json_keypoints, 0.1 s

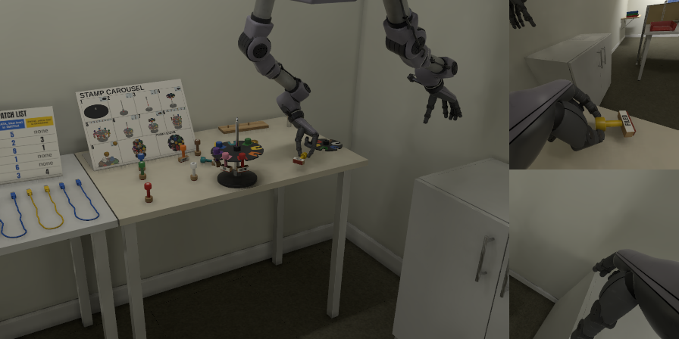R 604 16 991, 0 0 -100, 100 0 0, 96, tips 15 -12 123, 26 105 124, 5 106 125, -16 106 122, -40 102 103. L 176 246 849, -36 -30 -88, -67 74 2, 8, tips 14 -31 125, 22 -65 126, 5 -44 65, -12 -41 58, -27 -38 53. Base. Camera -912 -1273 1608, 45 79 -41, 87 -49 1
{"right": {"points": [604.1, 16.3, 1110.8, 546.0, 16.3, 990.9, 662.0, 16.3, 990.8], "thumb": [15.0, -12.1, 123.1], "index": [25.9, 105.4, 124.4], "middle": [5.0, 106.3, 125.3], "ring": [-16.1, 106.2, 121.7], "little": [-39.7, 102.0, 103.2]}, "left": {"points": [219.9, 282.0, 954.9, 167.0, 256.2, 849.4, 185.6, 235.3, 848.9], "thumb": [14.3, -31.2, 124.7], "index": [22.0, -64.5, 126.3], "middle": [5.0, -43.8, 65.0], "ring": [-11.6, -41.2, 58.4], "little": [-27.4, -38.5, 53.0]}, "base": [0.0, 0.0, 0.000]}

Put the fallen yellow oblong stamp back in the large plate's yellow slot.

{"right": {"points": [604.0, 16.6, 1110.9, 546.0, 16.5, 990.9, 662.0, 16.6, 990.9]}, "left": {"points": [230.7, 312.5, 984.1, 187.8, 284.8, 875.1, 202.9, 271.8, 874.2], "thumb": [15.8, -40.0, 122.7], "index": [21.0, -55.5, 124.0], "middle": [5.0, -44.8, 64.4], "ring": [-11.4, -41.3, 58.3], "little": [-27.1, -38.6, 52.9]}, "base": [-0.1, 0.0, 0.000]}
